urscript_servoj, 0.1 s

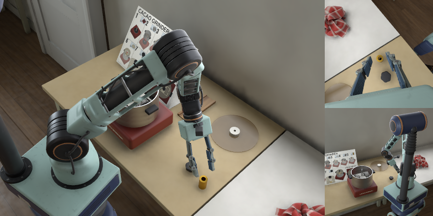R joints 45 49 32 118 -73 59 -18, 350 -255 105, -28 -45 -85, -86 51 1, 51. Torso joints 447. Base. Camera -314 -543 1160, 56 39 -73, 58 -82 0
servoj([0.7834, 0.8494, 0.5586, 2.0566, -1.2670, 1.0337, -0.3177])
rq_move(160)
set_torso([0.447])
set_base([0.000, 0.000, 0.0000])

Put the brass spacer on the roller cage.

servoj([0.7836, 0.8477, 0.5527, 2.0640, -1.2804, 1.0251, -0.3105])
set_base([0.000, 0.000, -0.0001])
